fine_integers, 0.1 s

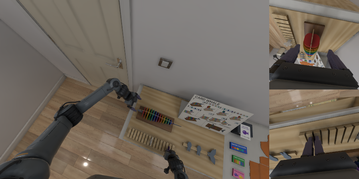R 126 -281 52, 25 -6 -97, 23 97 0, 11. L 440 18 219, -14 -51 -85, 97 -26 -1, 94. Base. Camera 218 8 1041, 39 5 -92, 13 -99 0
12555,-28053,5179,3400,28609,-465,1079,43985,1776,21901,21720,16714,-6265,9400,0,0,0

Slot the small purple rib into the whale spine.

12557,-28057,5191,3397,28610,-463,0,43986,1776,21903,21721,16714,-6264,9400,0,13,-1
